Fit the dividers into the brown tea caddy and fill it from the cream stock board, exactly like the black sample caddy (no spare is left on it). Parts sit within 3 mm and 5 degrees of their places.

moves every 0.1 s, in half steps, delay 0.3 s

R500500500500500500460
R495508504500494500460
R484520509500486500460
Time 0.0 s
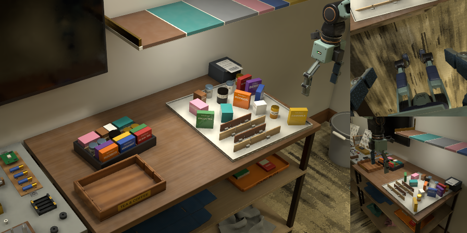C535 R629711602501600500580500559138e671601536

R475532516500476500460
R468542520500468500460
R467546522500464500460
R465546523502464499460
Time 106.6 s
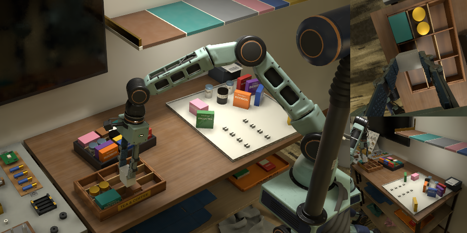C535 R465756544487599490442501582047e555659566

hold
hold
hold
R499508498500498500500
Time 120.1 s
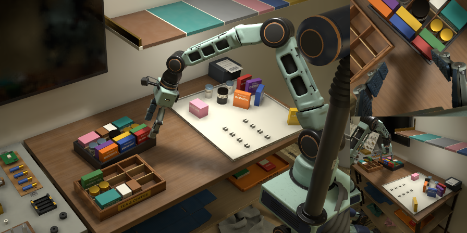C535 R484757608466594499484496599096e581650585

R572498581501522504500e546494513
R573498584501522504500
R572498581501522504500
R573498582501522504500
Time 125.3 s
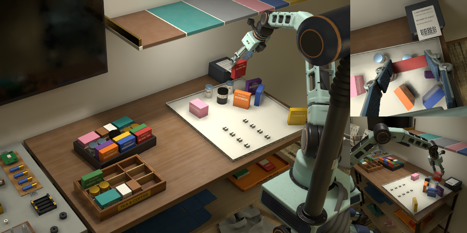C535 R573744715469586541579500561070e618659606

R425502418e470468457
R425502418e466472456
R426502420e465476458
R423502419
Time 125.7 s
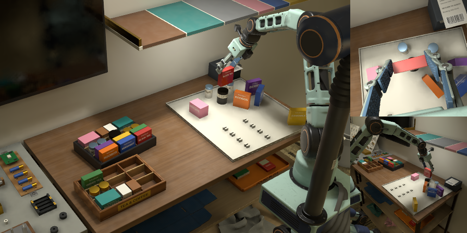C535 R557745697468586540579500561069e611649595

R424500421498500501500
R426502420
R425502418
R425502418
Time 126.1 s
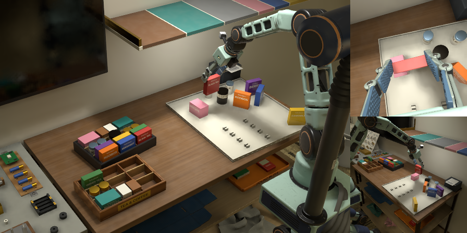C535 R540745679468586540579500562069e604644585

R426502420
R426502420
R426500420
R425500418
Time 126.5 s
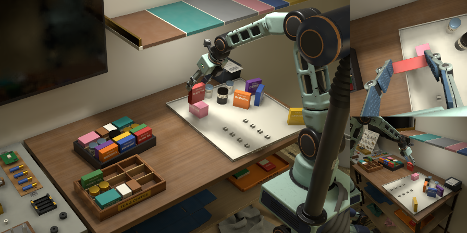C535 R524746661468586540579501561069e595640576

R423502417
R425502418
R425502418498502501500
R426502420
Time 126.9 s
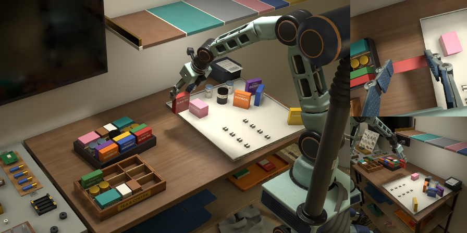C535 R508746643469586539579501561069e587639567

R426504420
R425504416
R425500418
R425502418
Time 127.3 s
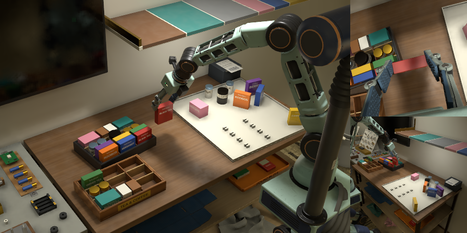C535 R491746626469587539580501560069e579641560

R426502420
R426502420
R425502418
R425502418
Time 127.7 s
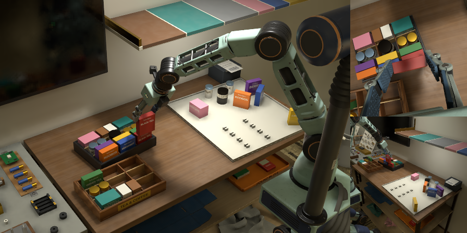C535 R475747607470587539580501560069e569644553

R425502418
R426502420
R425502418
R425504416
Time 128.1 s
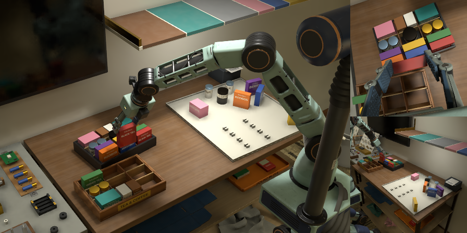C535 R459747590470587539580501560069e559651547

R428508419
R434518428
R446528439
R465538460
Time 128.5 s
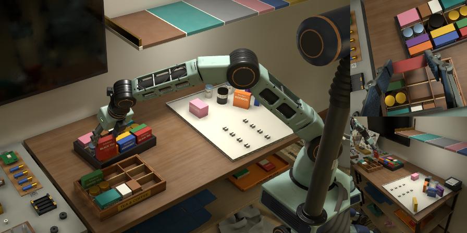C535 R442748572470587539580500560069e547661540

R482540482
R493524496
hold
hold
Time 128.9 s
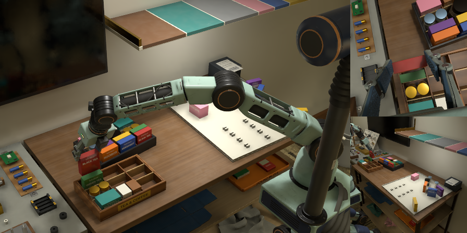C535 R431754559470587540580500560069e538675534

R500500500
R500502500
R504508499499500498500
R506516498
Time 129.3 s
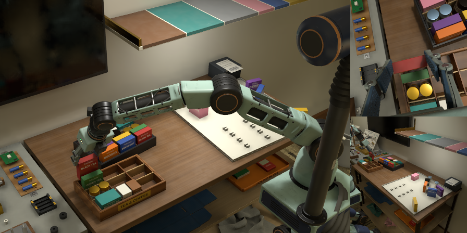C535 R430757558469587539580501560069e537676533

R502522499499500498500
R499526498
R500534500
R500542500e493514504
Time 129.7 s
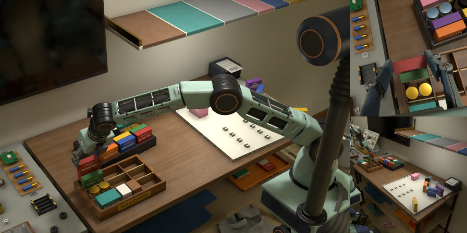C535 R431759558470587539580500560069e537677533

R500540500e493514504
R500528500e494510500
R499516498e498506499
R500506500e498502501
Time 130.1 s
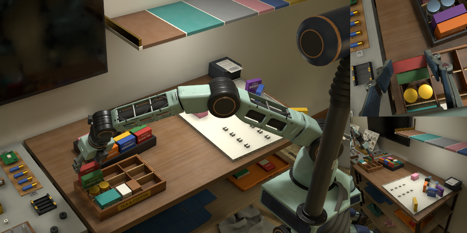C535 R431766558471587539580500560069e535680534

hold
hold
hold
R501502502500500500514
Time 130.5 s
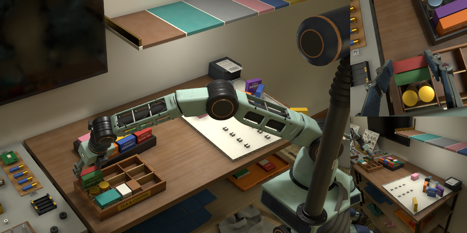C535 R431770558471587539580500560069e535681534

hold
hold
hold
R500494500
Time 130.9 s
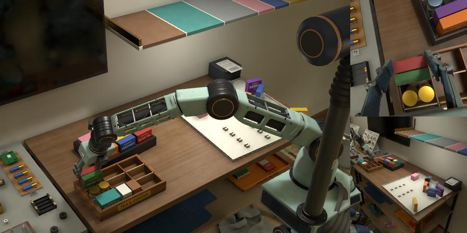C535 R431770558470587539580500560071e535681534

R501472502
R507450508
R532452536500502500500
R558470568500504500500
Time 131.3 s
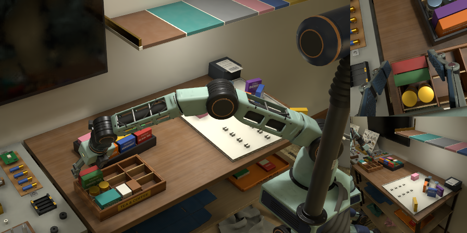C535 R431769558471587539580500560084e535681534

R571486583500506500500
R573494582499506498475
R573498582499504498500
R574500586500504500500
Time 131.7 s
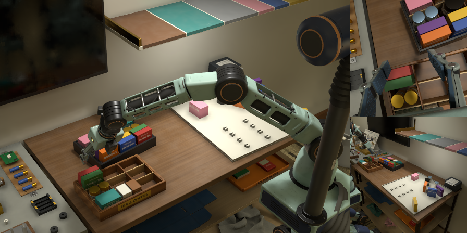C535 R439761568471587540581500559084e541670537

R573500584500506500500
R573500582
R573498584501504498500
R573498584501506498500
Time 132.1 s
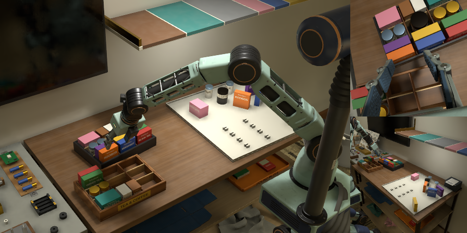C535 R456760586472587541583501556060e550658544

R573500582499506498500
R573500584500506500500
R573498584500504500500
R575500584499504498500
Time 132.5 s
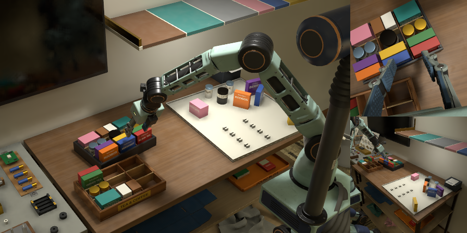C535 R471760605473587542584500554059e559651550

R573500582499506498500
R573498584
R573498584500504500500
R575500582502506499500
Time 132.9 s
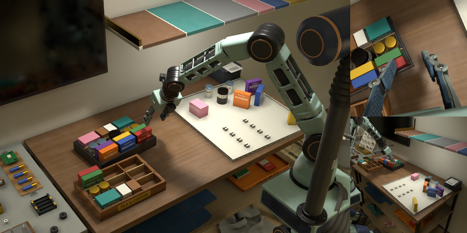C535 R488760623475587542586500551059e566647558

R573500582502506499500
R573498582500504500500
R576500586500504500500e542500550
R573500582500504500500
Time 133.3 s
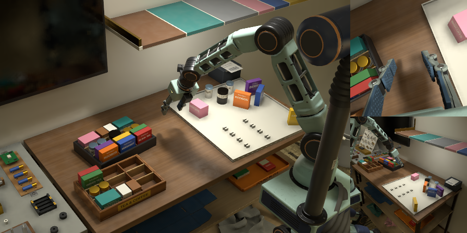C535 R504760641477587544588500548059e573645565

R575500584500504500500
R572498581500504500500
R575498582502506499500
R575500584
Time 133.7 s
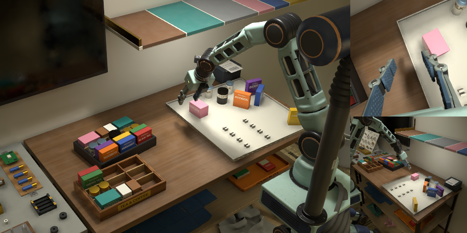C535 R520760660478587544589500545059e582645576

R570500581500504500500
R575498584500506500500
R572500581500504500500
R575498582502504499500
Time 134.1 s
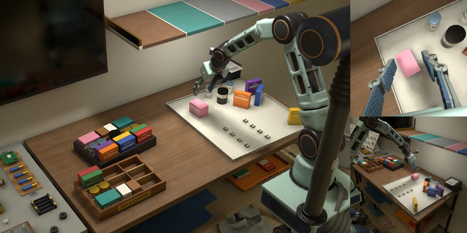C535 R536759678479587545591500542059e590647586

R575500584502504499500
R573500582500504500500
R570504581500504500500
R564510575502504499500
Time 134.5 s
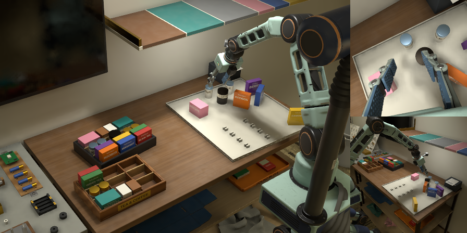C535 R552759696481587546592500539059e599652596

R547520559502504499500
R526526538
R510518518
hold
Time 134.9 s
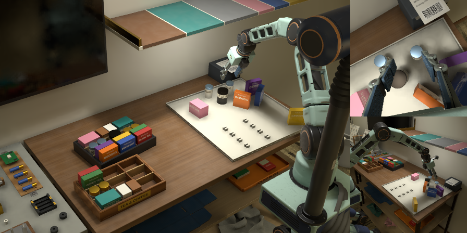C535 R567761713483587546593500536059e607660606

hold
hold
R497516505501500502500
R495532510
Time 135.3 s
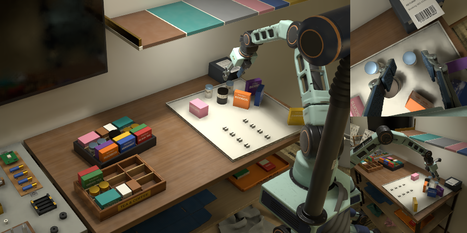C535 R569764717483587546593500536059e608665610

R495540512501502502500
R495536510
R498530507
R500524506
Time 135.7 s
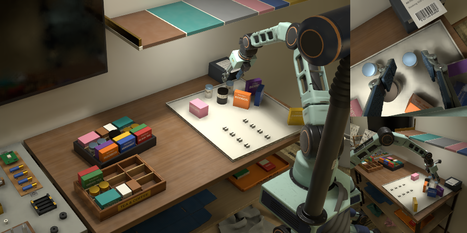C535 R568768718482587546593501536059e608667612

R499514504
hold
hold
R500498500502500499471
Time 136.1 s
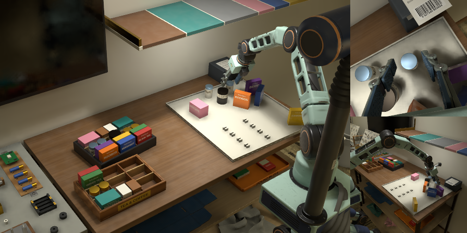C535 R568774720482587547594501535059e607671614

hold
R499500498
hold
hold
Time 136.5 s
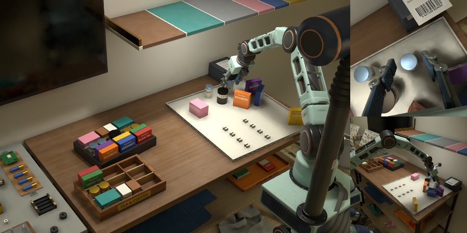C535 R568775720482586547594500535057e607671615

hold
R500496500
R500472500
R499442498
R495416491e511464476
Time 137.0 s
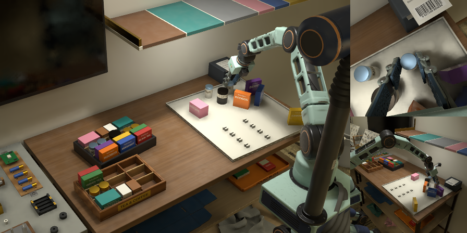C535 R568775720482586547594500535034e606671614

R487406479498502501500
R472418456498504501500
R455442434500506500500
R446468418500508500500
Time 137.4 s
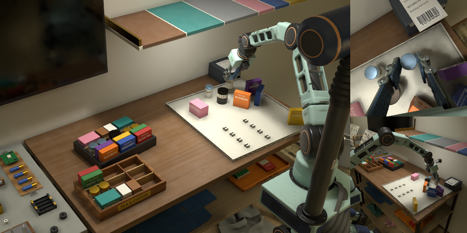C535 R567763719482586548594500535034e608666611

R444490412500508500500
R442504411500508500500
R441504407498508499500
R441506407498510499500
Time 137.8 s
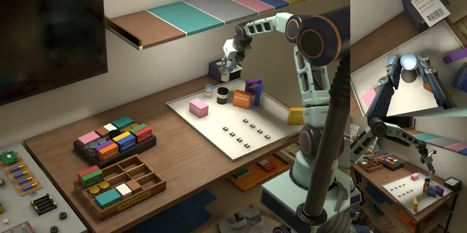C535 R559750705484586548595501531034e603654599

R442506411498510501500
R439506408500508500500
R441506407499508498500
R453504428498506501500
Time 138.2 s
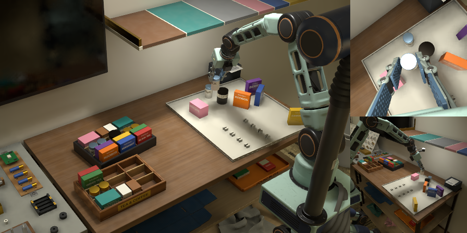C535 R546751685487586549597500525034e593646585

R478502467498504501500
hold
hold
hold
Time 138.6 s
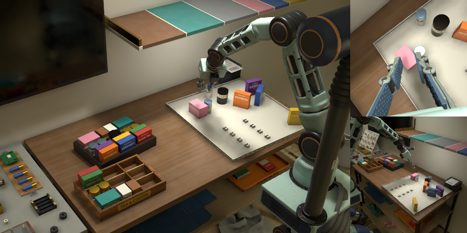C535 R534752666490586550598501519030e585643573

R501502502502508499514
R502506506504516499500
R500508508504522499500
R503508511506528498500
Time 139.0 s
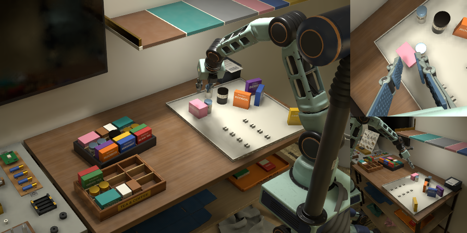C535 R534752666490586550598501518030e585643573

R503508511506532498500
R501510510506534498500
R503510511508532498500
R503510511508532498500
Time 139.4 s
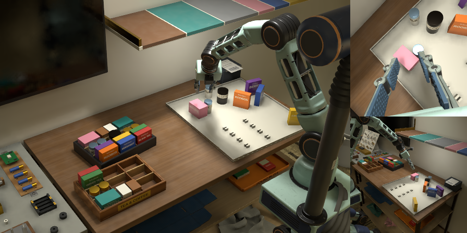C535 R534753668499585553600500502044e578645571

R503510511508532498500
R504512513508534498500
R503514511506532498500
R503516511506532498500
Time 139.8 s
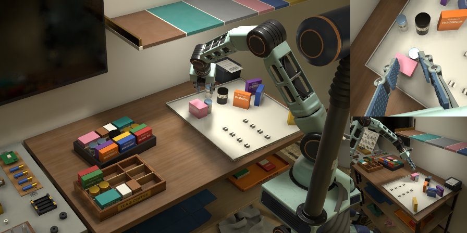C535 R535756670514582555597499477043e568651571

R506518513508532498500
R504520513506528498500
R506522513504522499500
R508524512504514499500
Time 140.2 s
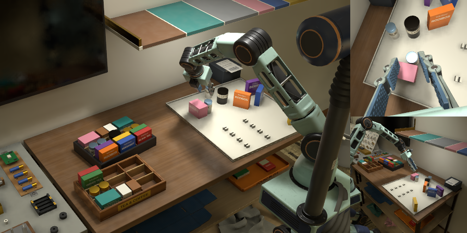C535 R536759673530579554588499453044e559659573

R504516507502506499500
hold
hold
R506520507
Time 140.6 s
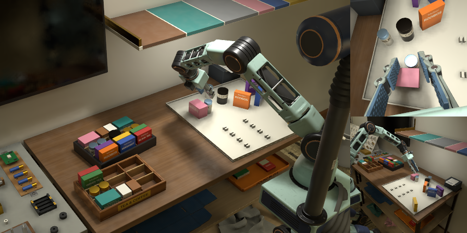C535 R537763676540577550579500438044e553668576

R512538513
R514542512
R509532510502500499500
R504520505
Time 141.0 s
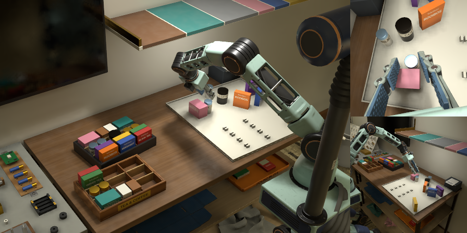C535 R538766677540577550578500438044e552669577

hold
hold
R500498500500500500486
hold
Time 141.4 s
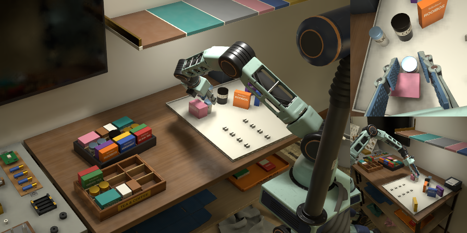C535 R540773679540576550578500438044e550673579

hold
hold
R500496500
R500474500
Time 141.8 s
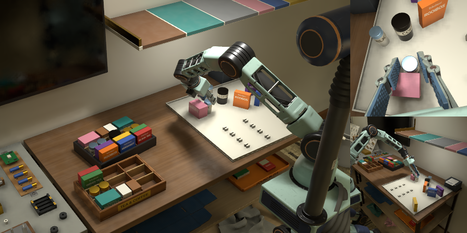C535 R540773679540576550578500438036e550673579

R499446498
R499420498
R503412489
R508434456500498500500
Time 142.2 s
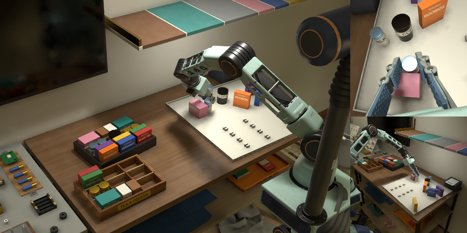C535 R540771679540576550578500438033e551672579

R511464419500494500500
R512484402499494498500e530442434
R513494396499496498500
R513500398498496499500
